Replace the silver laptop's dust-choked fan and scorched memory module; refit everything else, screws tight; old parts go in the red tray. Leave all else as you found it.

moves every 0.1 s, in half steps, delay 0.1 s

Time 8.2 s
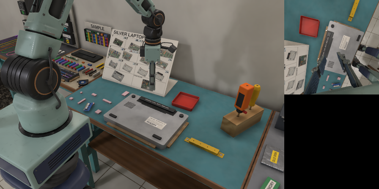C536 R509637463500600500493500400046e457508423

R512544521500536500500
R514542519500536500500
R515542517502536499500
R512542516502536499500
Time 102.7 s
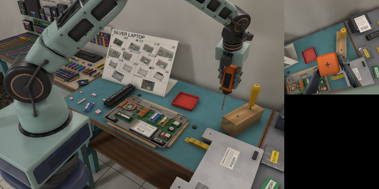C536 R585622441521594527575502434041e497521389

R572504487500532497500
R551502492502524499500
R531498495502516499500
R513498498
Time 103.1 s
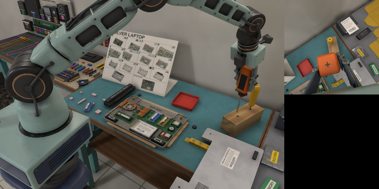C536 R599623439526594522559502420041e503531394

R504498499499502498500
hold
hold
hold
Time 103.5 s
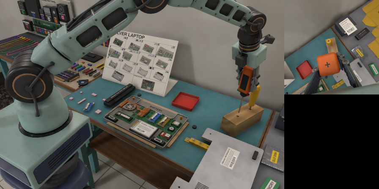C536 R600624439527594521558501418041e503532395

R500510497
R500522497
R500528497
R499528498
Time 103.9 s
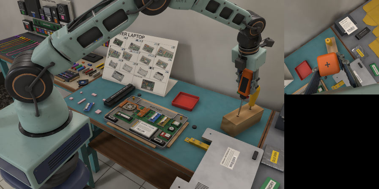C536 R600627439527594521558501418041e504533395

R499540498
R497550500
R499556498
R499550498
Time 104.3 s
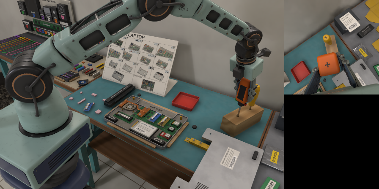C536 R600637439527594521558502418041e506537396

R499538498
R499522498
R499508498
hold
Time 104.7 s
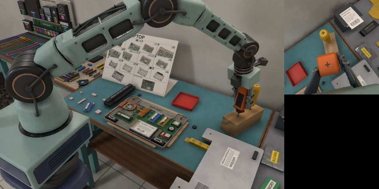C536 R600644439527594521558502418041e508541396

hold
R500502500500500500533
hold
R500502500
hold
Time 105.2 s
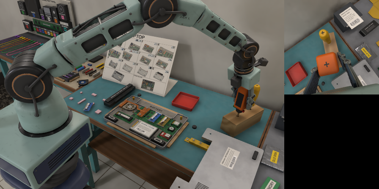C536 R600644438527594522558502418048e508541396

hold
hold
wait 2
R485498489
R466494477
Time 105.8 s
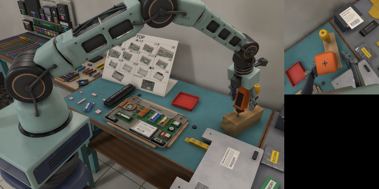C536 R600644438527594521558502418074e508541396

R444490464
R425492458498500501464
R413502472495496504500
R408512493491490509500
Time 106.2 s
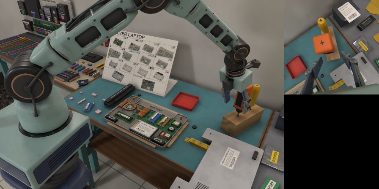C536 R589643431527594521558501418072e502529391

R405524512489486513500
R406528521488486511500
R407528525488486511500
R408528527488486511500
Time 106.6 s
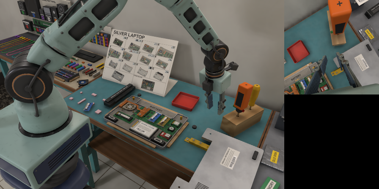C536 R569647432520597517565500424038e496522394

R409528524488486511500
R407530525489486513500
R407528525489486513500
R409528524488484511500
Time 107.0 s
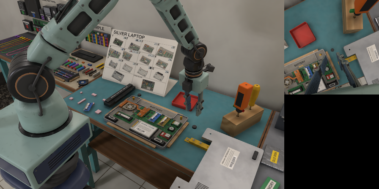C536 R548654438511599510572499431038e491519402

R407528525488484511500
R412530525490486510500e487506534
R431538518491490509500
R452544512495492506500
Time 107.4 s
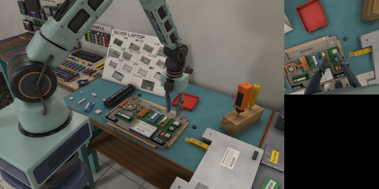C536 R529660443503600503580499440038e487520410

R475538506498496504500
R490528503
R497514500
R500504500
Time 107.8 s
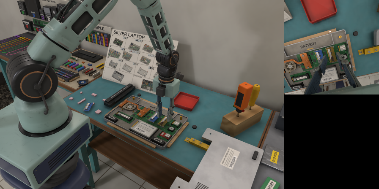C536 R522668445500600500582500442038e488524415

hold
hold
hold
R500510500
R500520500
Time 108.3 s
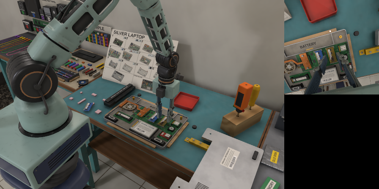C536 R522669445500600500582500442038e488524415

R501522502
R503518500
R500510500
R499504498
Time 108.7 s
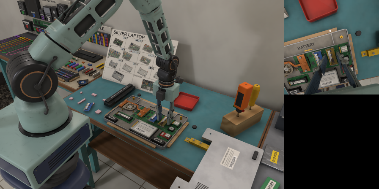C536 R522673445500600500582500442038e490527416

hold
R500500500498500501462
hold
hold
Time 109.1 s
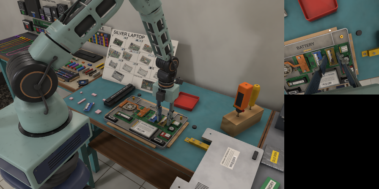C536 R522673445500600500582500442038e490528417

hold
hold
hold
hold
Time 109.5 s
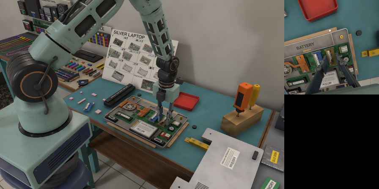C536 R522674445499600500582500442029e490528417

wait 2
R502496503
R504490505
R504486505
R504488505
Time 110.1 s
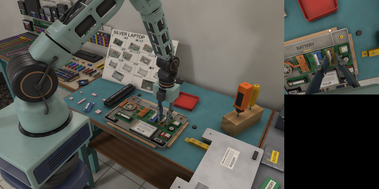C536 R522673445499600499582500442029e490528417

hold
hold
R499500498
hold
hold
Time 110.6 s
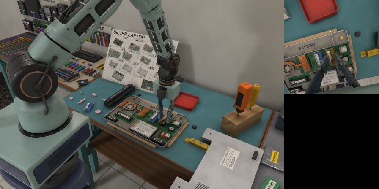C536 R523671446499600500582500442029e490527416

hold
R501484502
R504468505
R514468522
R528478542500498500500
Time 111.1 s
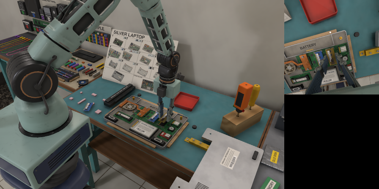C536 R523668446500600500582500442029e488525415

R541490564500496500500
R550498575500496500500
R553500580500496500500
R554502582502496499500
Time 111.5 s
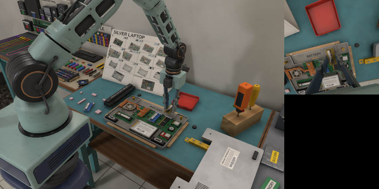C536 R531665458499600499583500444029e490530419

R555502579500496497500
R554502577500496497500
R546506570502496499500
R541508559502496499500
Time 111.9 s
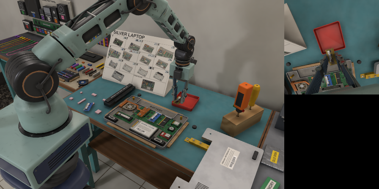C536 R543665476499600498585500447029e493544427

R528512542
R514516519
R506510505
R503504500
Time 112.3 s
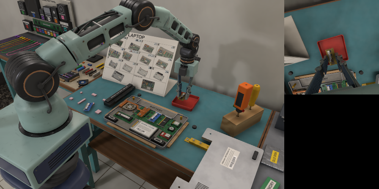C536 R548667485499600499586500448029e495556432

hold
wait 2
R498510501500498500500
R496522501
R496532501502498499500
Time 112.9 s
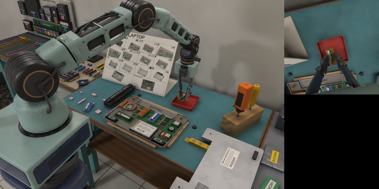C536 R549669485499600499586500449029e495557432

R500534500
R500528500
R502518499
R500508500
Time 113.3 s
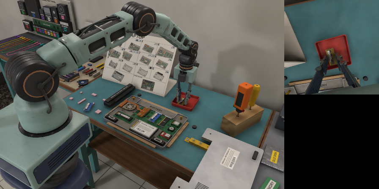C536 R548675485500600500586500449029e496560432

hold
hold
R499504498500500500510
R499502498500500500507
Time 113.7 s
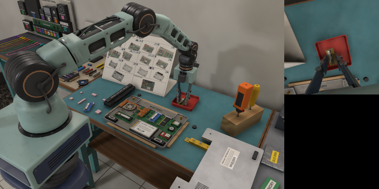C536 R548675485500600500586500449029e496561432

R500500500
hold
hold
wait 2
R500482500
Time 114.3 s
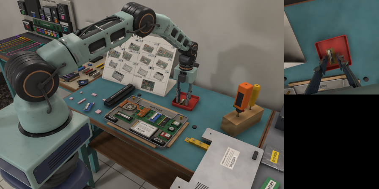C536 R548675485500600500586500449036e496560432

R499460498
R493438497
R484434495500500500524
R471446477501498502500
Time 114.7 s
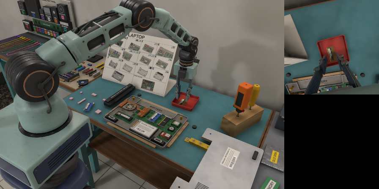C536 R548670485500600500586500449036e494554431

R456466453503496500500
R445484431503492498500
R433494425505490496500
R420498437504490499500
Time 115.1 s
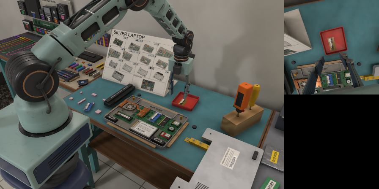C536 R539660476501600502588500452060e490536425

R410498454504490499500
R400500474504490499500
R394500490504490499500
R396500504506490501500
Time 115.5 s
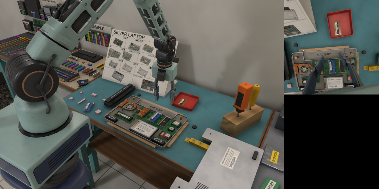C536 R523659466503600507591500458060e483522419

R395500512506490501500
R396500514504490499500
R396500516504490499500
R397500515504492499500
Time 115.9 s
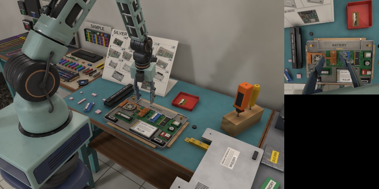C536 R500660467504599512594500465060e473515421

R397500515506492501500
R397500515506490501500
R397500515506490498500
R397500515506490498500
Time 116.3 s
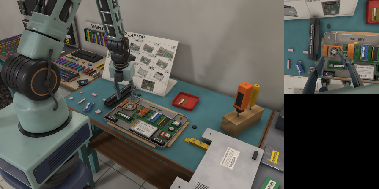C536 R478660470504599516596501472060e460511425

R396498516506490498500
R400500516504490499500
R399500517504490499500
R400500516506490498500
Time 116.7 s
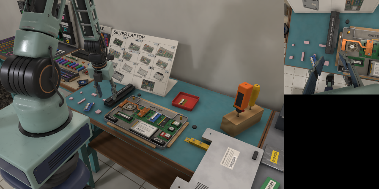C536 R452660474504598521598500480060e443509430

R405504515507492500500
R427520511504494499500
R453536507502494499500
R475540503
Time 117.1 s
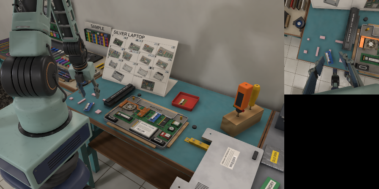C536 R432661477504597525599500486060e427511434

R493530500
R499516498501500502500
R500504500
hold
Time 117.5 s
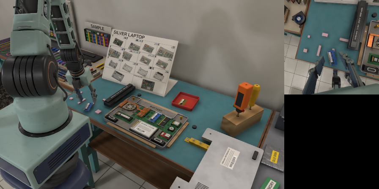C536 R429668477503597526599500488060e424516439

hold
hold
R499512498500502500481
R498524497
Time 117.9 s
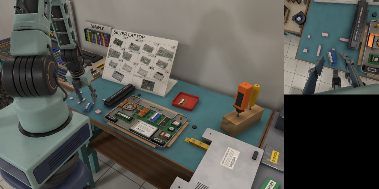C536 R429668477503597526599500487060e424516439

R498528497
R496524498
R497520500500502500500
R500516500
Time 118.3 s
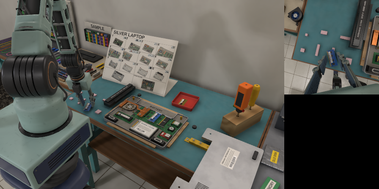C536 R428674476503597526599500486041e424520443

R500508500
hold
hold
R500500500500500500485
hold
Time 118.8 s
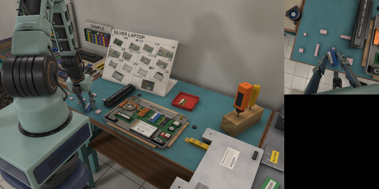C536 R428675476504597526599500486041e423522445

hold
hold
hold
hold
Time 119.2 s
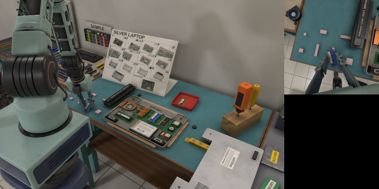C536 R428676476504597526599500486029e423522445

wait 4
R500486500
R500470500
R503448498
R510436497
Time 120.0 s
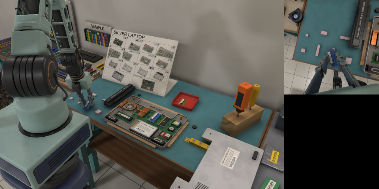C536 R428671476504597526599500486029e423519442

R535452490500504500500
R564476479500510500500
R583492472500512500500
R595498468500514500500
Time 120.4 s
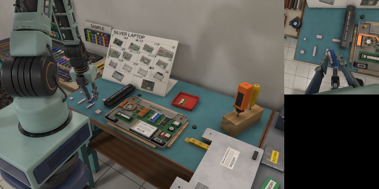C536 R436662474505596526598500482029e429511434

R601500466500516500500
R603500465500516500500
R599500466500514500500
R601500466499516498500
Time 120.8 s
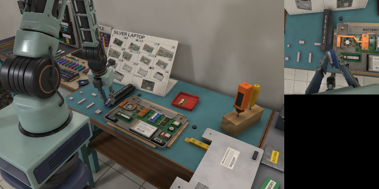C536 R460662466507596525596500470029e446510430

R601500466499516498500
R603500465500516500500
R601502466500514500500
R601500466500514500500
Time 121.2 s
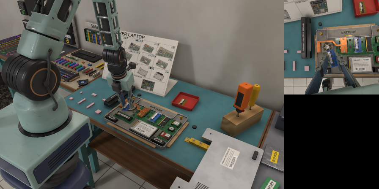C536 R483662458510597524591500459029e463510422

R599500466500516500500
R600500467502516499500
R601500469502514499500
R600502467502514499500
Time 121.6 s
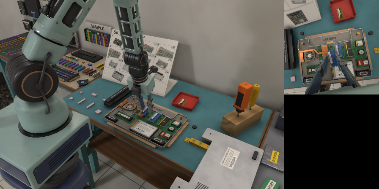C536 R505662451513596523586500449029e477512412

R585512471502514499500
R564524479500510500500
R536530489499506498500
R515528497
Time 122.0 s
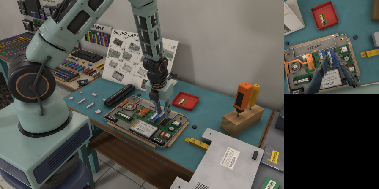C536 R522666445514596522582501442029e489517403

R504516499
hold
R497500500
hold
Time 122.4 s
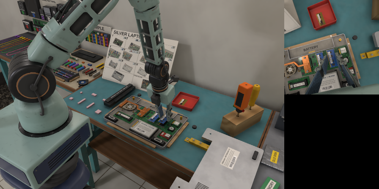C536 R523669445516596522581500442029e490520405

hold
hold
hold
R500508500502498503500
R501514502502498506500
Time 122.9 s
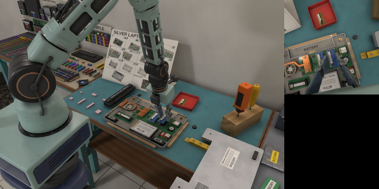C536 R522669445515596522581500442029e490520405

R503516500
R500514500501500502500
R500512500
R500510500
